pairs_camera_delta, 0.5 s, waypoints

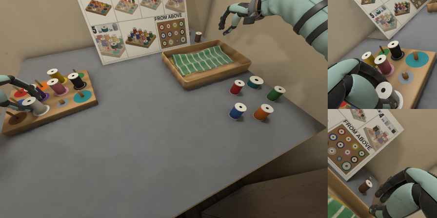R 235 -312 492, -14 28 95, -38 -90 21, 14, tips 13 26 104, 17 53 105, 4 53 105. L -351 -16 335, 32 56 76, 2 80 -60, 23, tips 13 -21 105, 18 -56 105, 3 -57 105. Base. Head 0 28. Camera 314, 0 -60 -80

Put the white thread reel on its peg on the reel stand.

R: position x=+0 y=+0 z=+0 rotation rx=+0.0 ry=-0.1 rz=+0.0 thumb thumb_x=+0 thumb_y=+0 thumb_z=+0 index index_x=+0 index_y=+0 index_z=+0 middle middle_x=+0 middle_y=+0 middle_z=+0 | L: position x=+0 y=+1 z=+0 rotation rx=-0.1 ry=+0.0 rz=-0.1 grip=+5 thumb thumb_x=+0 thumb_y=+3 thumb_z=+0 index index_x=+0 index_y=-3 index_z=+0 middle middle_x=+0 middle_y=-3 middle_z=+0 | base forward=+0 left=+0 turn_left=+0.0
